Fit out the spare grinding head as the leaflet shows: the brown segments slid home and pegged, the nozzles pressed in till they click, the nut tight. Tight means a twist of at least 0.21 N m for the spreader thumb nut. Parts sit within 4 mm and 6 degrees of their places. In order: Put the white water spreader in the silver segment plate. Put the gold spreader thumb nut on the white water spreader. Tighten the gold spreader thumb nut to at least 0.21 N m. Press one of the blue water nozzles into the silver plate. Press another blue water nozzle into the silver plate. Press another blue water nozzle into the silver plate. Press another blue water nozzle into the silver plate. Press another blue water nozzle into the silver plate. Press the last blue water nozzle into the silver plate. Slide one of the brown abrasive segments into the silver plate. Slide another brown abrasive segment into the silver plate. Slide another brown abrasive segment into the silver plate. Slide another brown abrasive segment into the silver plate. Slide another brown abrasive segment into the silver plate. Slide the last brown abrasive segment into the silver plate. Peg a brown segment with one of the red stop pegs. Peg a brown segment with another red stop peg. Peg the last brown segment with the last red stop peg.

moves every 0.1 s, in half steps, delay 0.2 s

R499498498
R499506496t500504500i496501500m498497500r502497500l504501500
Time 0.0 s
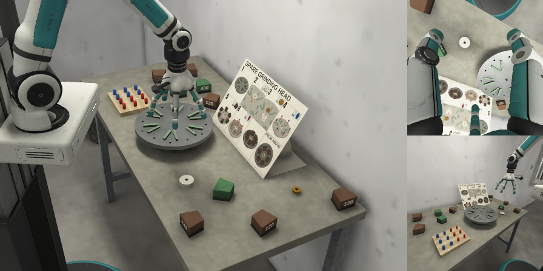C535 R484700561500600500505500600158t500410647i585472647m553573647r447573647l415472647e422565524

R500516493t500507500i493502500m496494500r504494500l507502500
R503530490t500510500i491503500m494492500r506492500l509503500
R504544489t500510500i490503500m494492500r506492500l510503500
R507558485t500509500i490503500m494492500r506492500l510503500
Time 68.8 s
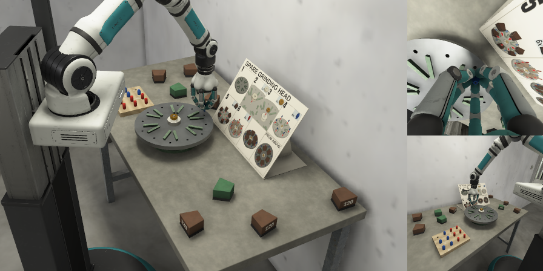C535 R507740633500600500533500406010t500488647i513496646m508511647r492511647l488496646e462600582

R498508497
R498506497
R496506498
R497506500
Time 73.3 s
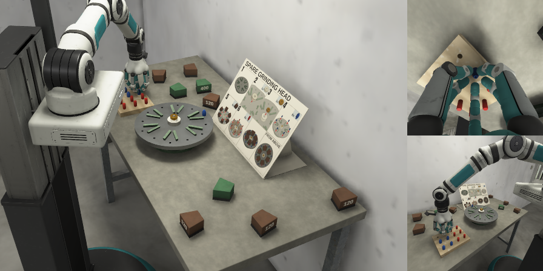C535 R433758695500600499533499406024t500480647i518494647m512516646r488516647l481494647e423633613

hold
hold
hold
hold
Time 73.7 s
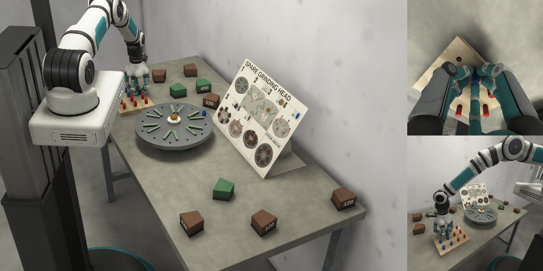C535 R433760695500600500533500406024t500480647i518494647m512516646r488516647l481494647e423635614

R503498498
hold
hold
hold
Rt500503500i497501500m498498500r503497500l503501500
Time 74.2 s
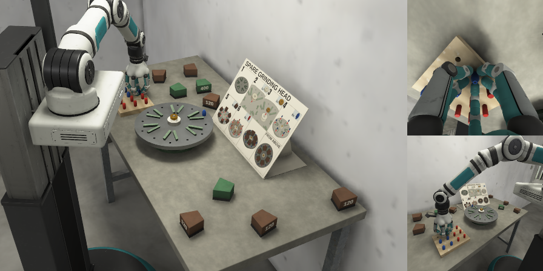C535 R434760695500600500533500406024t500480647i518494647m512516646r488516647l481494647e423635614

Rt500505500i495502500m497497500r503495500l505502500
Rt500505500i495502500m497496500r504495500
Rt500505500i495502500m497496500r504495499l505502500
Rt500505500i494502500m497496500r504495499l505502500
Rt500500499i499500499m497496500r501499499l501500500
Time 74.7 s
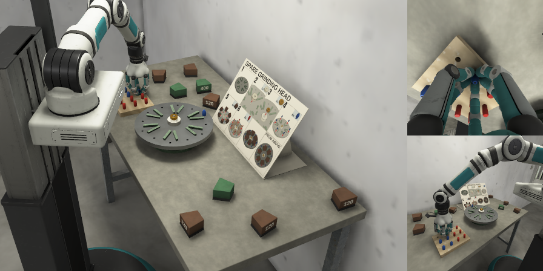C535 R434760695500600500533500406014t500485647i514496647m509513647r491512648l486495647e423635614

Rt500504497i494502496m497496497r504494496l506502496
Rt500509494i486504491m493490492r509488491l513504491
Rt500514492i480507487m490485488r513483487l519507487
Rt500514492i479507486m489485488r513482486l519507487
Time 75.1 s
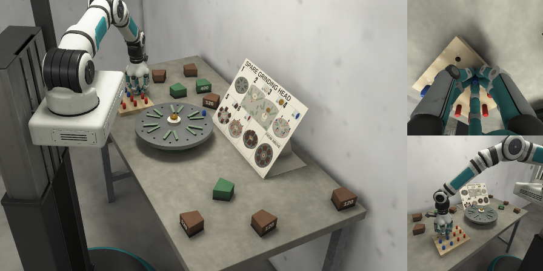C535 R434760695500600500533500406012t500486646i513496647m508511647r492511647l487495647e423635614

R500482497i480507487l519506488
R500456497
R502426496
R506404491
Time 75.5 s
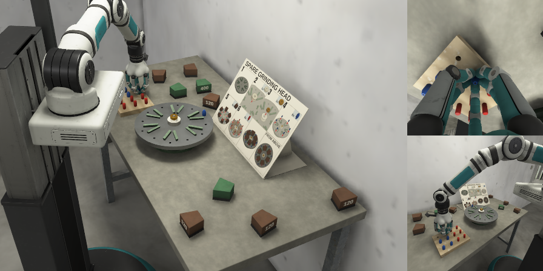C535 R434758695500600500533500406010t500487646i513496647m508511646r493511647l488496646e423634614

R523412468
R552444429
R572472402
R579484395
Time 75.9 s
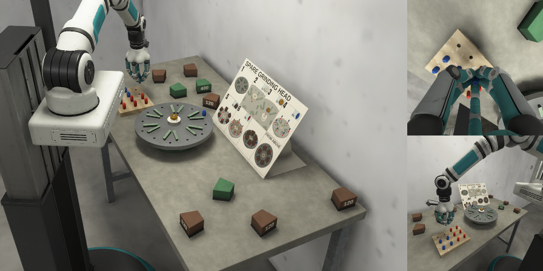C535 R439740687500600501533501406010t500487646i513496647m508511646r493511647l488496646e425613607

R577488396
R577490396
R577492396
R577492396
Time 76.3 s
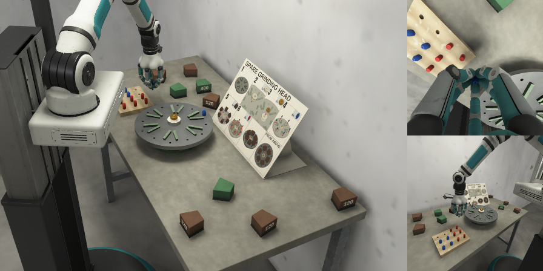C535 R454737667500600501533501406010t500487646i513496647m508511646r493511647l488496646e432602600

R577490396
R577490396
R577492396
R577492396
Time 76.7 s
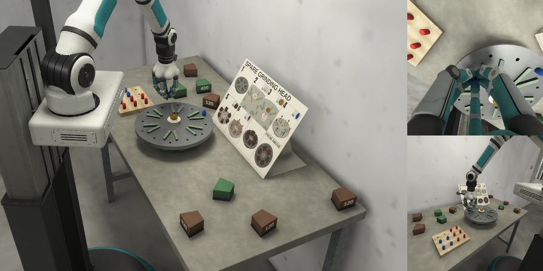C535 R471736645500600501533501406010t500487646i513496647m508511646r493511647l488496646e442593590

R577490396
R576492397
R570496403
R563500411
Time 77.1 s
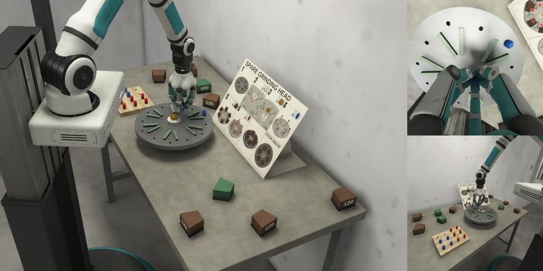C535 R490734620500600501533501406010t500487646i513496647m508511646r493511647l488496646e453587576

R554504425
R545510440
R530518456
R517522473
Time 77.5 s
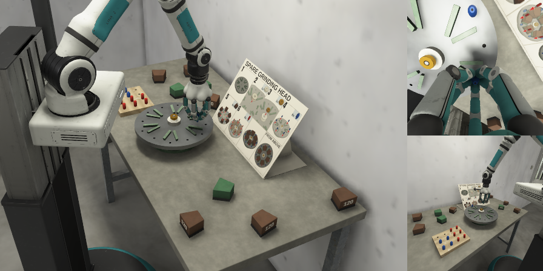C535 R501735605500600501533501406010t500487646i513496647m508511646r493511647l488496646e459586569

R507518485
hold
hold
hold
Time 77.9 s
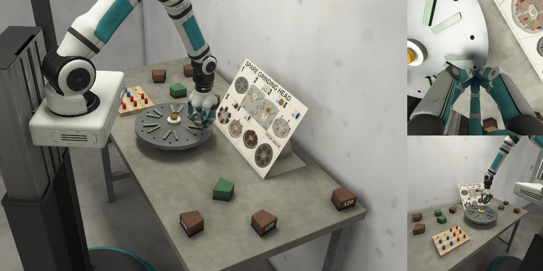C535 R505739600500600500533500406010t500487646i513496647m508511646r493511647l488496646e464589567

R499498498
hold
R497498500
hold
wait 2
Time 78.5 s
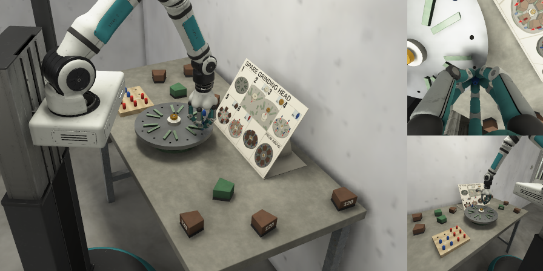C535 R505739600500600500533500406010t500487646i513496647m508511646r493511647l488496646e464589567

R499508498
R497518500
R496520498
R499512498
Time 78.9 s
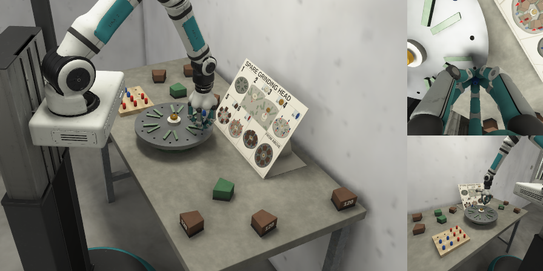C535 R505741600500600500533500406010t500487646i513496647m508511646r493511647l488496646e465590568

R499508498
R498506497
R498506497
R499506498
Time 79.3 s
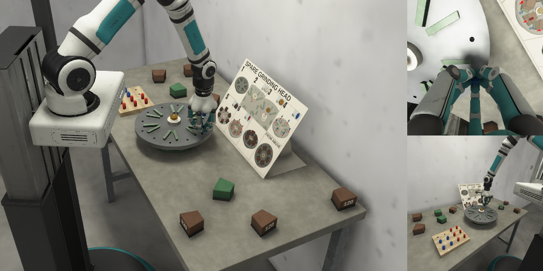C535 R505744600500600500533500406010t500487646i513496647m508511646r493511647l488496646e466592569

hold
hold
hold
R499506498
R499512498
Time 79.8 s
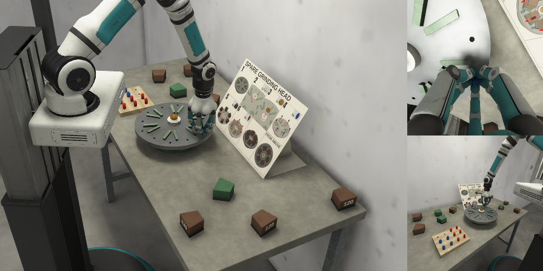C535 R505745600500600500533500406010t500487646i512496647m508511646r492511647l488496646e466593569

R499514498
R499514498
R499514498
R499514498
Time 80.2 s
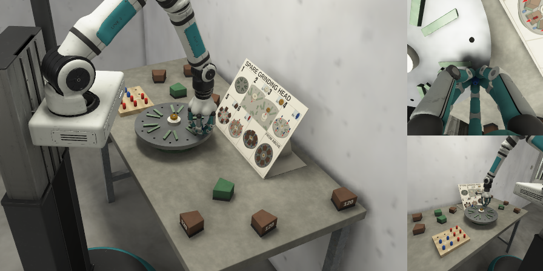C535 R505747600500600500533500406010t500487646i512496647m507511646r492510647l488496646e467594570

hold
R499508498
hold
Rt500512493i480506487m489485488r512482487l519505488
Rt500509495i484504491m491489492r509486491l514504492
R499504498t500503498i495502497m497496497r503495497l505501497
R499500498t500499500i501500500m500501500r500501500l500501500
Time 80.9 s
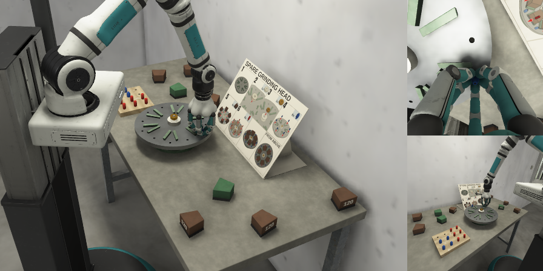C535 R505747600500600500533500406010t500487646i512496647m507511646r492510647l487496646e467595570

R499498498l499500500
R499498498i501500500m500501500r500501500
R499494498t500499500m501500500l499500500
R499488498t500497499i503499499m502502499r499502499l498499499
R499468498t500496499i503499499m502503499r498503499l497499499
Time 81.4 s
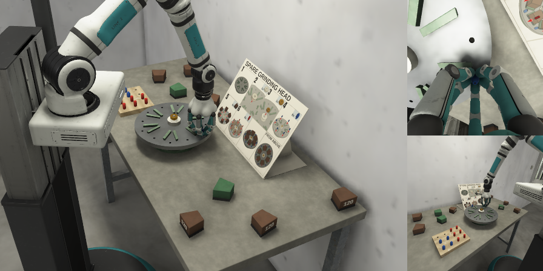C535 R505747600500600500533500406014t500485646i514496647m508512646r491512647l486495647e467594570

R494448502t500497500i503499500m502502500l497499499
R475436523i503499501r498503500l498499500
R453436547m501501501
R433458572l499500501
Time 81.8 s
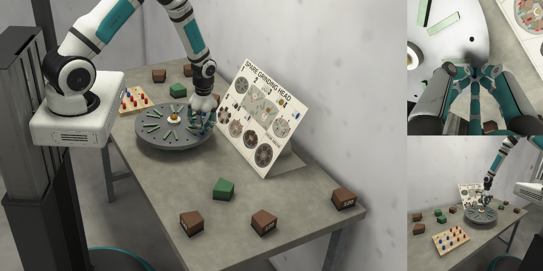C535 R505741600500600500533500406020t500481646i517495646m510514645r490514646l483495646e464590568

R420484587
R415506593
R415516590
R415520590r500499500
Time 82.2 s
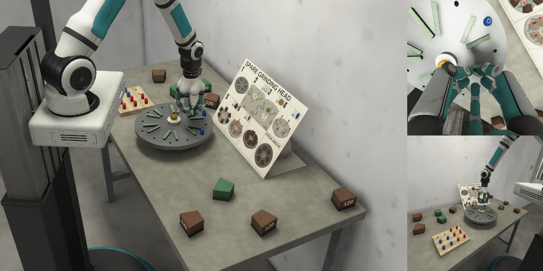C535 R492732615500600500533500406022t500481646i518494647m511515646r489516646l481494647e453585573

R415520590
R416522592
R418522591
R418522591
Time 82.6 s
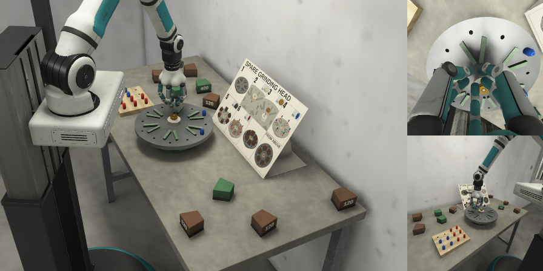C535 R474736635500600500533499406022t500481646i518494647m511515646r488516646l481494647e445590585

R415522590
R416522592
R418522591
R418522591
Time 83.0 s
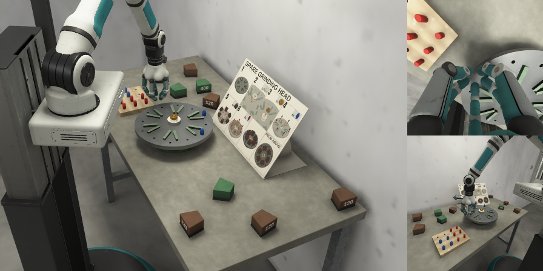C535 R456742656500600500533499406022t500481646i518494647m511515646r488515646l481494647e435598596

R418522591
R417522589
R420522587
R427522579
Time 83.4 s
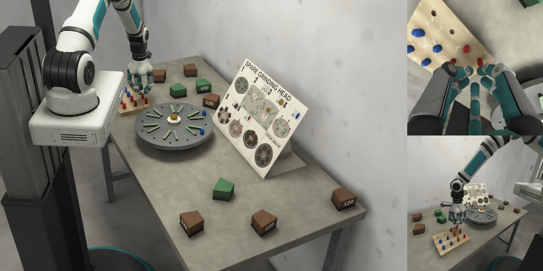C535 R438747676500600499533499406022t500481646i518494647m511515646r488515646l481494647e425610606

R437524569
R452528553
R467532537
R483532517
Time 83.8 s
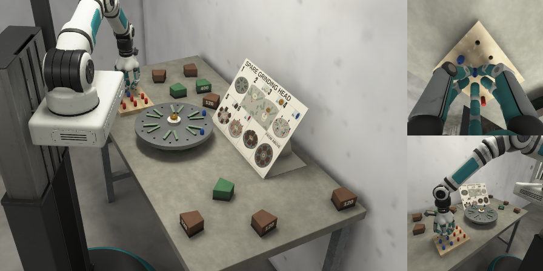C535 R422752694500600499533499406022t500481646i518494647m511515646r488515646l481494647e417627613

R495528504
R500516497
hold
hold
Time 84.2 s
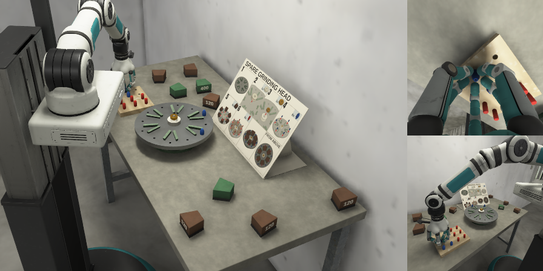C535 R417759699500600500533500406022t500481646i518494647m511515646r488515646l481494647e414638615

hold
hold
hold
R503496498
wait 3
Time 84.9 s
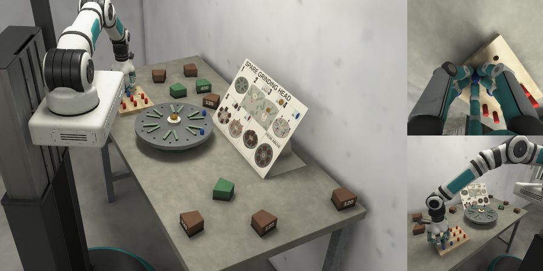C535 R417760699500600500533500406022t500481646i518494647m511515646r488515646l481494647e414638615

Rt500503500i496501500m499498500r502498500l504501500
R500498500t500504500i495502500m498497500r503496500l505501500
Ri494502499l505501499
Rt500504500i494502499m497496500r503496500l506502499
Rt500504501i494502500r503496500l505502500
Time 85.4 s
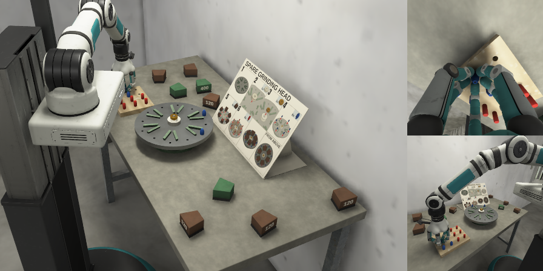C535 R417760699500600500533500406017t500484646i515495647m510514646r490513647l484495647e414638615

Rt500504500i499500500m499498500r500500499l500501500
Rt500504497i492502495m496495496r505494495l507502495
Rt500508493i485505489m491488491r509487490l514504490
Rt500512492i479507486m488484487r513482487l520506487
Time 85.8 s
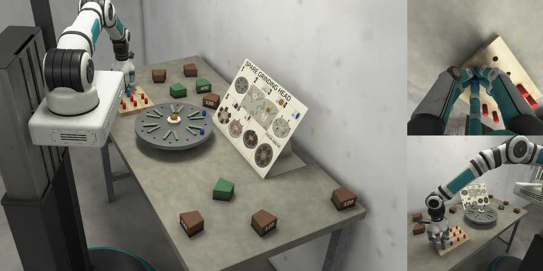C535 R417760699500600500533500406013t500486647i513496648m509512647r491513647l486496648e414638615

R500498497i481506487r512484488l519506488
hold
Rm489486489
R500482497
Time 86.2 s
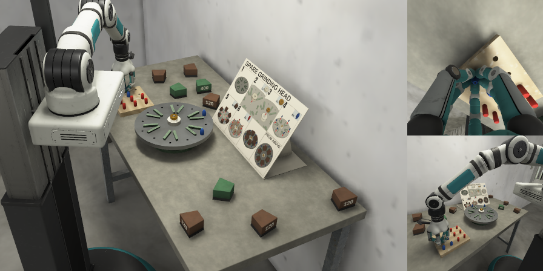C535 R417760699500600500533500406010t500487646i512496646m508511646r492511646l488496646e414639615

R500456497
R502426496
R508404491
R533412473
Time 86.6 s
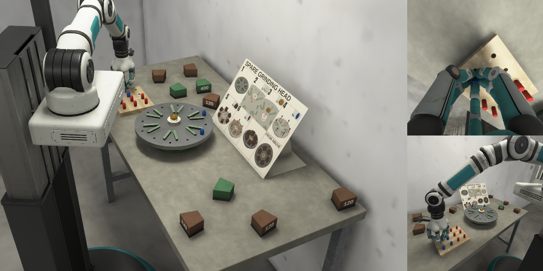C535 R417754699500600500533500406010t500487646i512496646m508511646r492511646l488496646e414635614

R570444443
R596474424498500501500
R605486420
R604492418
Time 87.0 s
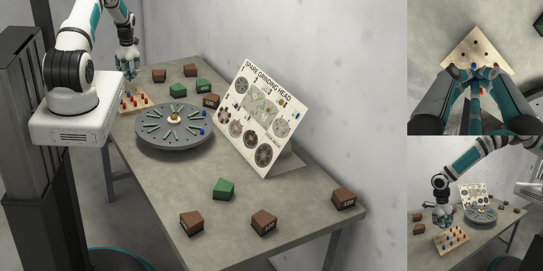C535 R428739691500600501533500406010t500487646i512496646m508511646r492511646l488496646e418617610

R601492418
R601492418
R602492420
R596494424
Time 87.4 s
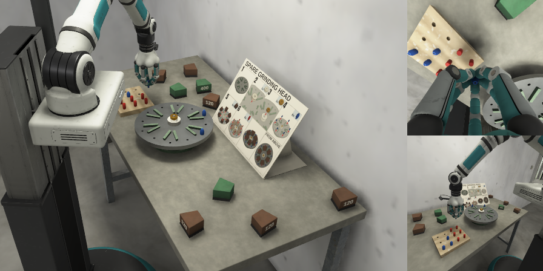C535 R450737674499600501533501406010t500487646i512496646m508511646r492511646l488496646e430605602

R586498431
R573500441
R560502450
R544504462
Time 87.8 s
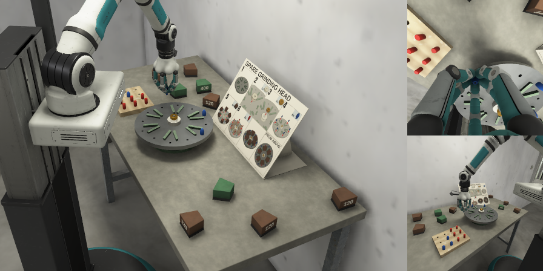C535 R472737657499600500533501406010t500487646i512496646m508511646r492511646l488496646e443599594

R531508475
R518508484
hold
hold
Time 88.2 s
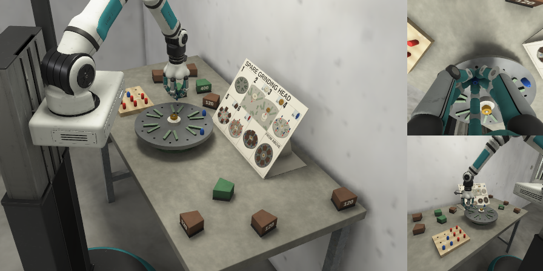C535 R479739651499600500533500406010t500487646i512496646m508511646r492511646l488496646e447599592

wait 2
R498498497
R496498498
hold
Rt500512493i481507487r511485489
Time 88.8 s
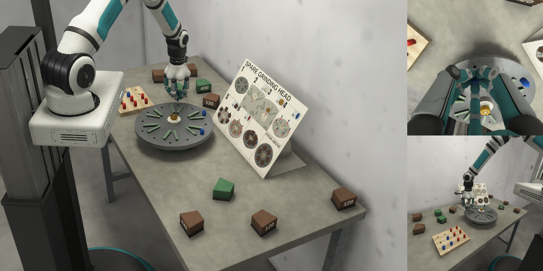C535 R480739651500600500533500406010t500487646i512496646m508511646r492511646l488496646e447599592

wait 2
R499508498
R499518498
R499518498
R499514498
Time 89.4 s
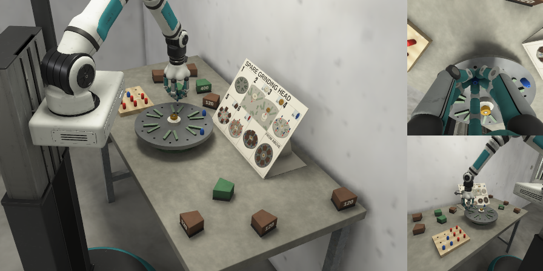C535 R479740651500600500533500406010t500487645i512496646m508511646r492511646l488496646e447600592

R499508498
R499506498
R499506498
R499506498
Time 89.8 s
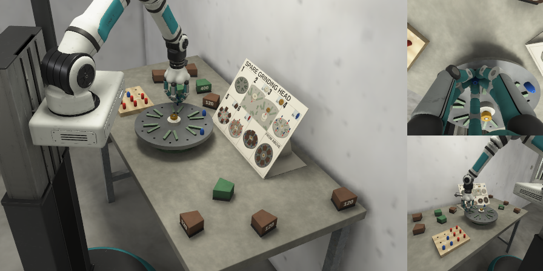C535 R479743651500600500533500406010t500487645i512496646m508511646r492511646l488496646e448602593

hold
hold
hold
R498506497
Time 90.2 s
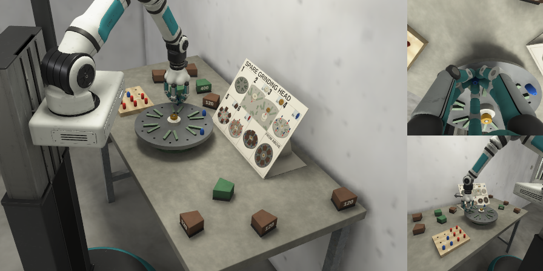C535 R480745651500600500533500406010t500487645i512496646m508511646r492511646l488496646e448603594

R498512497
R499514498
R499514498
R498514497
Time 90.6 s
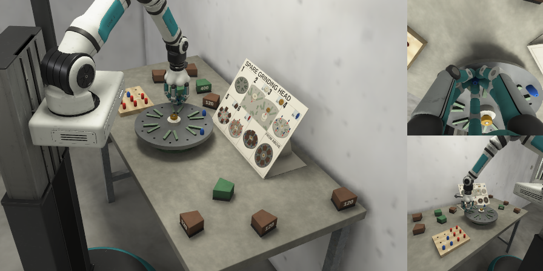C535 R479746651500600500533500406010t500487645i512496646m508511646r492511646l488496646e448604594

R498514497
hold
hold
R498502497t500509495i486505491m492489492r508489492l514504492
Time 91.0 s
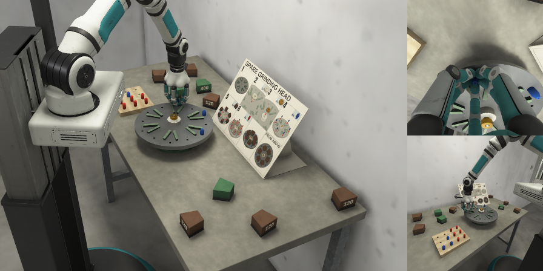C535 R479747651500600500533500406010t500487645i512496646m508511645r492511646l487496646e449605595

R498498497t500503499i495502498m497496498r503496498l505502498
Rt500499500i500500499m500501500r500501500l499500500
R498496497i501500500
R498494497t500499499m500500499r500500499
R499486498i500500499m500500499r499500499l499500499
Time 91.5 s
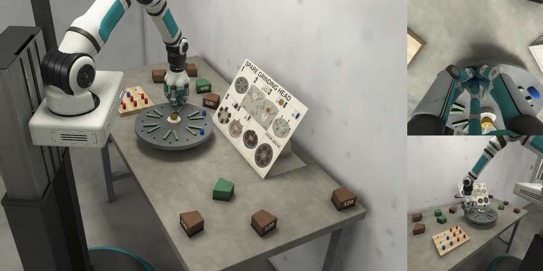C535 R479747651500600500533500406013t500486646i513496647m509512646r491512647l486496647e449605595

R499466498t500497499i502499499m501502499r498502499l497499499
R492448503t500497500i502499499m502502500r498503500
R461458521i504499500l497499500
R426480545t500498501i503499501m501502501l498499501
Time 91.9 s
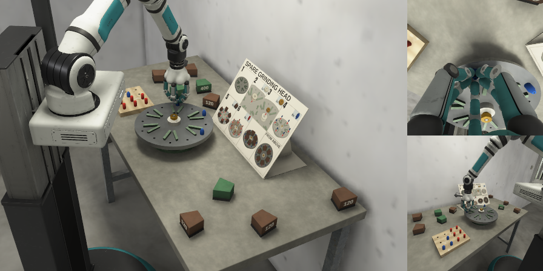C535 R479742651500600500533500406016t500484645i515496646m509513645r490513645l485495645e448602593

R402504562m501501501
R392518570
R391526568t500499501
R391526568
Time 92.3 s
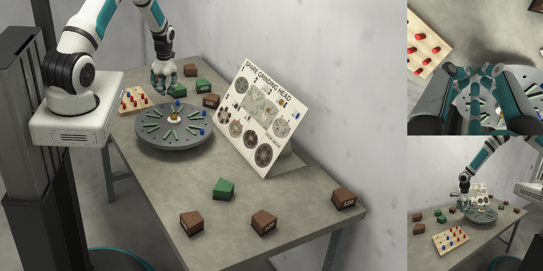C535 R463740662500600500533500406021t500482646i518495646m511515646r489515646l482494646e440601596

R393528567
R396530567
R404530561
R415532553
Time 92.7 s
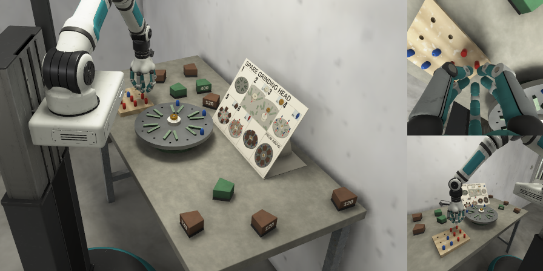C535 R440746677500600499533499406022t500481647i518494647m511515647r489515646l482494646e428610605

R437536539m500501500
R461542524
R482540509
R496534501
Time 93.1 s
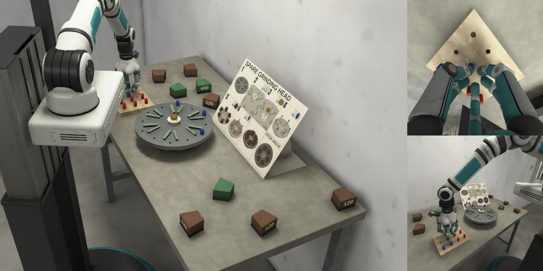C535 R423754688500600499533499406022t500481647i518494647m511515647r489515646l482494646e418622611

R502518499
hold
hold
hold
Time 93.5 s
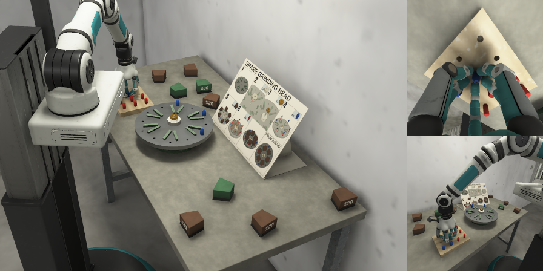C535 R422760689500600500533500406023t500481647i518494647m511516647r489515646l482494646e417629613

hold
hold
R503498498
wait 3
Rt500504500i497501500m498497500r501498501l503501501
Rt500505500i495501500m497496500r502497501l504501501
Rt500506500m497496500r503496500l505502500
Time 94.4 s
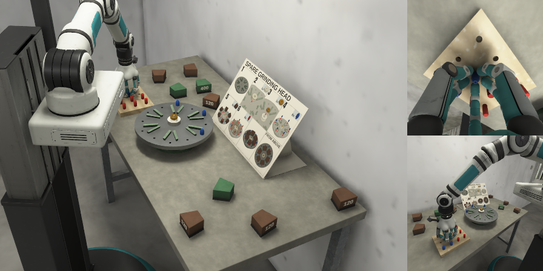C535 R422760689500600500533500406023t500481647i518494647m511516647r489515646l482494646e417628613

Rt500506500i495501500m497495500r504495500l506502500
Rt500506500i495502500m497495500r504495500l506502500
Rt500503498i496501498m498497498r502497498l504501498
Rt500508494i489504493m493490492r507490492l511504492
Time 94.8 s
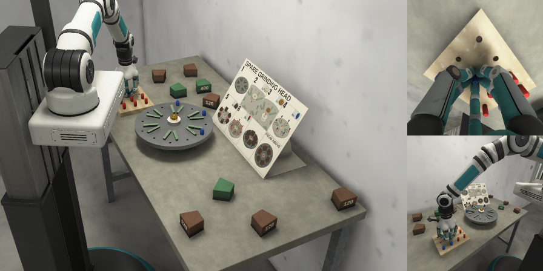C535 R422760689500600500533500406013t500487648i514495647m509512648r491512648l486495648e417628613

Rt500513491i482506487m489484487r511484487l518506487
R500484497t500514491i481506487m488483487r512483486l520506486
R500458497
R502430496m489484488r512484488
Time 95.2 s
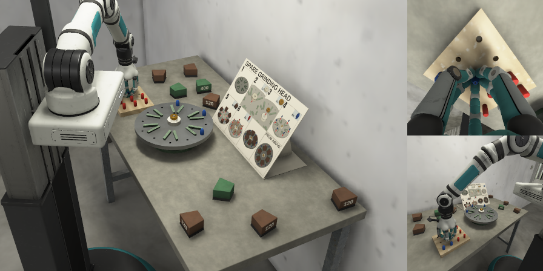C535 R422760689500600500533500406011t500487646i512496646m508511646r492511647l487496647e417629613

R502406496l518506488
R515412469r511484488
R537442428
R554470398
